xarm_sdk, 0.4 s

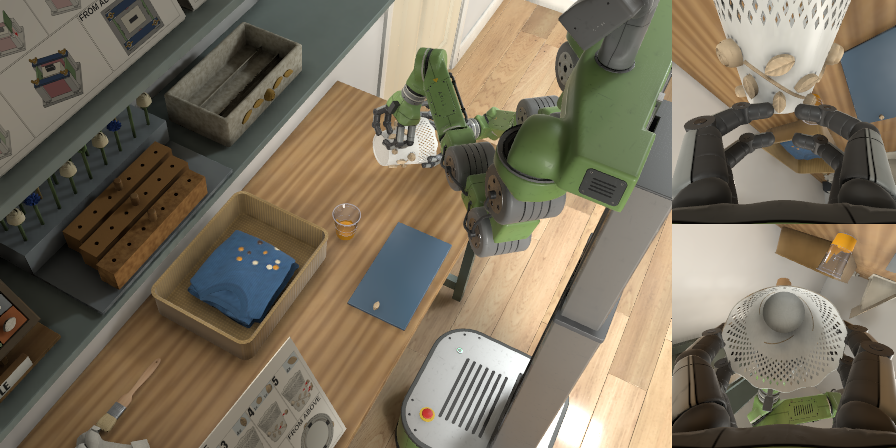R 437 -246 161, 57 81 14, -74 58 -35, 112, tips 18 -64 147, 18 64 147, -18 64 147, -18 -62 147. L 493 -141 227, 28 21 -94, -82 55 -12, 20, tips 18 18 130, 18 -18 131, -18 -18 131, -18 18 130. Base. Camera -22 1138 1606, 28 -55 -78, -87 -49 3
right.set_servo_cartesian([436.8, -245.9, 161.4, -68.3, 67.7, -14.6])
right.set_gripper_position(755)
right.move_thumb(18.4, -64.5, 147.0)
right.move_index(18.4, 63.5, 147.0)
right.move_middle(-18.4, 63.6, 147.0)
right.move_ring(-18.4, -62.3, 147.1)
left.set_servo_cartesian([492.8, -141.0, 227.5, -172.8, 18.9, -121.6])
left.set_gripper_position(133)
left.move_thumb(18.0, 17.7, 130.3)
left.move_index(18.4, -18.1, 130.8)
left.move_middle(-18.4, -17.8, 130.8)
left.move_ring(-18.4, 17.6, 130.1)
base.move(0.0, 0.0, 0.0)

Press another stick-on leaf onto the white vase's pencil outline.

right.set_servo_cartesian([436.8, -246.0, 161.8, -67.8, 67.6, -14.2])
right.set_gripper_position(654)
right.move_thumb(17.5, -37.5, 149.9)
right.move_index(20.4, 19.5, 148.0)
right.move_middle(-16.4, 21.6, 148.0)
right.move_ring(-16.4, -26.2, 148.1)
left.set_servo_cartesian([503.5, -146.2, 234.8, -172.8, 18.9, -121.6])
left.set_gripper_position(134)
left.move_thumb(18.1, 17.7, 130.4)
left.move_index(18.4, -18.5, 130.4)
left.move_middle(-18.4, -17.7, 130.8)
left.move_ring(-18.4, 17.7, 130.0)
base.move(-0.1, 0.0, 0.0)
